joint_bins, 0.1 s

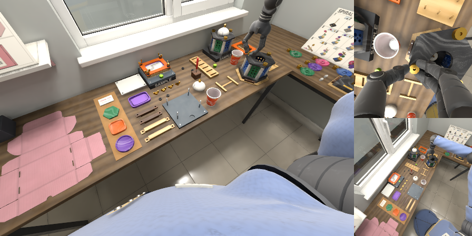R joints 115 48 -132 65 -75 24 -111, 875 -651 157, 0 0 -100, -81 -58 0, 13, tips 0 -18 176, 15 17 178, -15 18 177. Torso joints 607. Base. Camera 127 -22 651, 55 -10 -83, -19 -98 0

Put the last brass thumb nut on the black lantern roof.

125 129 135 127 124 124 164 0 128 128 128 128 128 128 128 128 128 128 128 128 128
